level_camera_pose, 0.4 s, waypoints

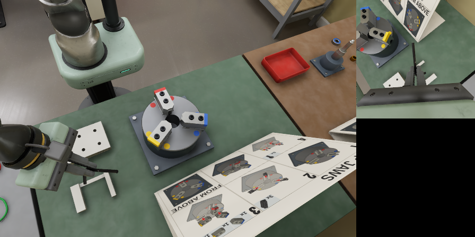R -149 471 103, 46 89 -4, -13 3 -99, 5. Base. Camera 618, 8 89 44, 100 -9 0
R463618276546589496487503401005 B500500500

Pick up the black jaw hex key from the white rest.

R486606286565569534463567435000
